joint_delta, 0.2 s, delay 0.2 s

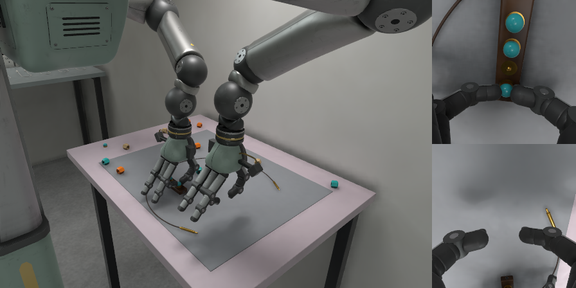R joints 80 53 -124 133 -62 -28 -17, 269 -241 65, -7 0 -100, -100 -1 7, 29, tips 0 -25 129, 23 103 129, 0 22 131, -23 100 131. L joints 71 -4 -117 101 -67 -19 16, 266 -61 17, -8 0 -100, 100 2 -8, 8, tips 0 15 128, 23 -89 140, 0 -10 130, -23 -86 142. Torso joints 891. Base. Camera -137 -668 487, 60 67 -43, 75 -66 2

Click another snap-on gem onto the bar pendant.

R500500500500500500500501t500501501i500500500m500500500r500503497 L498499498496502499498503t500502500i500500500m500499500r500500500 B500500500
